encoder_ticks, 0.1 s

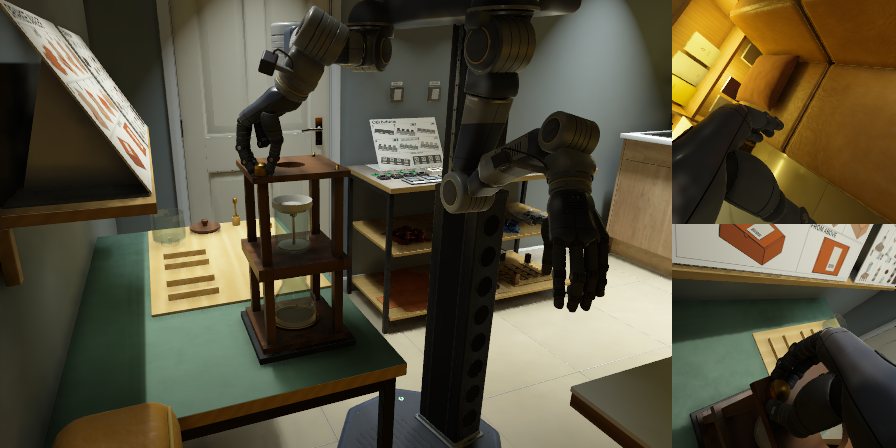R joints -26 91 -90 41 60 -112 122, 527 99 382, 0 0 -100, 49 -87 0, 17, tips 15 30 124, 24 63 125, 6 63 125, -10 43 56, -22 42 51. L joints 84 -6 -7 123 17 -84 -27, 223 482 236, 0 0 -100, -70 -72 0, 96, tips 15 12 123, 21 -106 124, 4 -106 125, -13 -107 122, -28 -104 102. Torso joints 765. Base. Camera 853 857 547, -51 -80 -32, -85 53 0
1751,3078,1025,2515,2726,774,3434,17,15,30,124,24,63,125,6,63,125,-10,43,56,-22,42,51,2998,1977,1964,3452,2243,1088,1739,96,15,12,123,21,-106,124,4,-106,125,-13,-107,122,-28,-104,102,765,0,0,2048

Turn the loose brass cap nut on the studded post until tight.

1763,3081,1026,2540,2724,778,3421,17,14,30,124,24,64,125,6,64,125,-11,43,56,-21,41,52,2998,1977,1964,3453,2242,1088,1738,96,15,12,123,21,-106,124,4,-106,125,-13,-107,122,-28,-104,102,765,0,0,2048
